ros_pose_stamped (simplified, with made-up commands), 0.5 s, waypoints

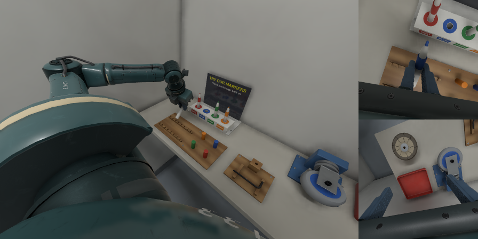R 508 -204 266, 0 0 -100, 0 100 0, 110. L 420 458 104, 36 12 -92, 21 -98 -5, 15. Base. Head 51 41. Camera 82 66 480, 47 59 -66, 78 -62 0
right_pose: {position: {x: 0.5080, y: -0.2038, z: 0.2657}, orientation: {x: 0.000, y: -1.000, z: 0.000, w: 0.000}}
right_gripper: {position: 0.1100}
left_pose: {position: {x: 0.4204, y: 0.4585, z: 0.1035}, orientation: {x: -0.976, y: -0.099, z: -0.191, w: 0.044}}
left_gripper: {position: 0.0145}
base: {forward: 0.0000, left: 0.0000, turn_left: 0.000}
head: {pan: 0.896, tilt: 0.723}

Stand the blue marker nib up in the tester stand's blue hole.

left_pose: {position: {x: 0.4984, y: 0.4138, z: 0.1183}, orientation: {x: -0.873, y: -0.130, z: -0.462, w: 0.082}}
left_gripper: {position: 0.0000}
base: {forward: -0.0001, left: 0.0001, turn_left: 0.000}
